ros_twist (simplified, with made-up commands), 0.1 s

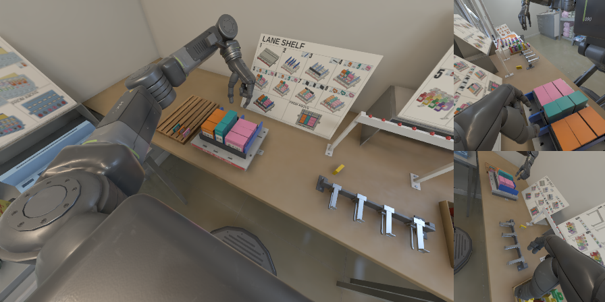R 296 -403 209, 0 1 -100, 71 70 1, 79, tips 15 0 124, 24 94 126, 6 94 125, -10 40 66, -21 39 60. L 510 236 142, -38 1 -93, 2 100 0, 25, tips 15 -19 124, 15 -75 126, 7 -44 73, -10 -41 64, -21 -39 59. Base. Head 29 52. Camera 86 35 498, 49 30 -82, 49 -87 -3

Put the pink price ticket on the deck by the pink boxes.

right_twist: {linear: {x: 0.000, y: 0.000, z: 0.000}, angular: {x: 0.00, y: 0.00, z: 0.00}}
right_gripper: {position: 0.079}
right_thumb: {thumb_x: 0.000, thumb_y: 0.000, thumb_z: 0.000}
right_index: {index_x: 0.000, index_y: 0.000, index_z: 0.000}
right_middle: {middle_x: 0.000, middle_y: 0.000, middle_z: 0.000}
right_ring: {ring_x: 0.000, ring_y: 0.000, ring_z: 0.000}
right_little: {little_x: 0.000, little_y: 0.000, little_z: 0.000}
left_twist: {linear: {x: -0.014, y: 0.068, z: -0.010}, angular: {x: 0.05, y: -0.32, z: 0.67}}
left_gripper: {position: 0.031}
left_thumb: {thumb_x: 0.000, thumb_y: 0.000, thumb_z: 0.000}
left_index: {index_x: 0.000, index_y: 0.000, index_z: 0.000}
left_middle: {middle_x: 0.000, middle_y: 0.000, middle_z: 0.000}
left_ring: {ring_x: 0.000, ring_y: 0.000, ring_z: 0.000}
left_little: {little_x: 0.000, little_y: 0.000, little_z: 0.000}
cmd_vel: {linear: {x: 0.000, y: 0.000}, angular: {z: 0.00}}
head: {pan: 0.00, tilt: 0.00}
